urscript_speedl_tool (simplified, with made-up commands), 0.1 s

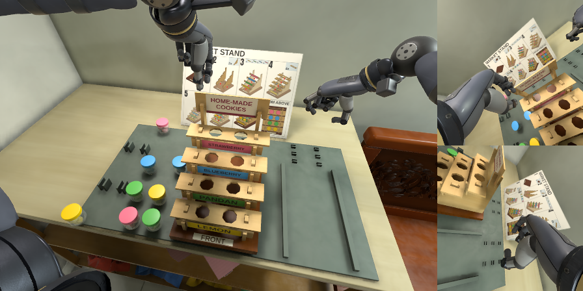R 285 375 463, 0 100 0, -79 0 61, 26, tips 16 19 107, 16 75 108, 6 43 74, -10 40 66, -21 39 60. L -37 233 419, -1 100 1, -21 0 -98, 14, tips 15 -32 125, 24 -61 126, 6 -62 126, -10 -40 66, -21 -39 59. Base. Head 22 46. Camera 1374, 0 72 69, 100 0 0

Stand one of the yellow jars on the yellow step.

right: speedl(in_tool([-0.001, 0.011, -0.006, -0.02, 0.01, -0.08]), a=5)
right: rq_move(187)
right: set_thumb([0.000, 0.000, 0.000])
right: set_index([0.000, 0.000, 0.000])
right: set_middle([0.000, 0.000, 0.000])
right: set_ring([0.000, 0.000, 0.000])
right: set_little([0.000, 0.000, 0.000])
left: speedl(in_tool([-0.007, 0.006, 0.007, 0.00, 0.00, 0.00]), a=5)
left: rq_move(219)
left: set_thumb([0.000, 0.000, 0.000])
left: set_index([0.000, 0.000, 0.000])
left: set_middle([0.000, 0.000, 0.000])
left: set_ring([0.000, 0.000, 0.000])
left: set_little([0.000, 0.000, 0.000])
set_base([0.000, 0.000, 0.44])
set_head([0.00, 0.00])
